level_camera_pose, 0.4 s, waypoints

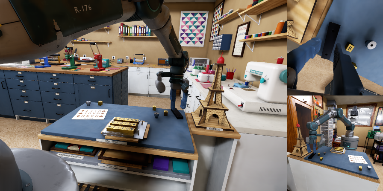R 169 282 720, 1 100 1, -99 1 -11, 38. Base. Camera 340, 1 30 96, 100 -3 0
R542571430501600501401501489038 B500500500

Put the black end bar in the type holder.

R542578430501600501401501489035 B501501500
